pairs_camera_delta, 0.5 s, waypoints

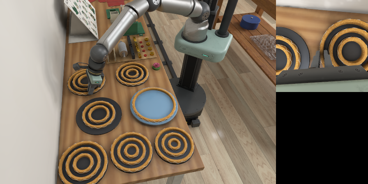R -239 -6 1052, -31 72 62, -37 -69 62, 11. Camera 1621, 0 -67 -75

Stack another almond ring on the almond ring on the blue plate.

position x=+17 y=-27 z=-43 rotation rx=-0.1 ry=+0.0 rz=+0.0 grip=-3
